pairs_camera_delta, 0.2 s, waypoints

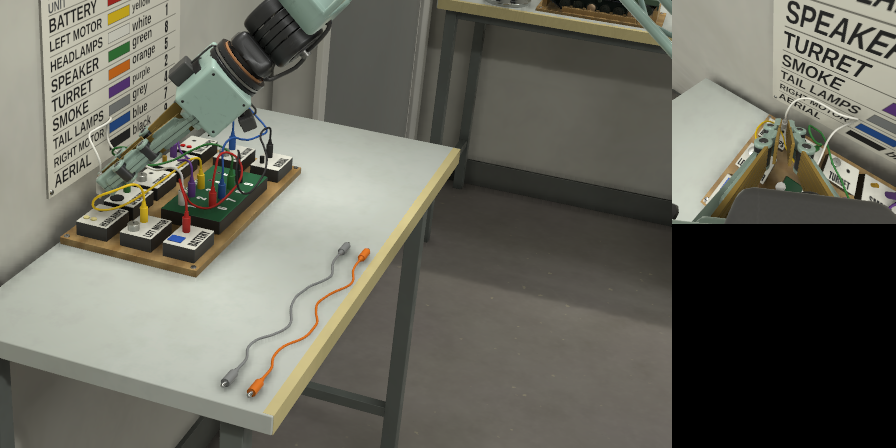R -330 -73 1669, -76 61 23, -9 -45 89, 10. Camera 1577, 8 -89 -44

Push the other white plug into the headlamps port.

position x=-1 y=+10 z=+6 grip=-10
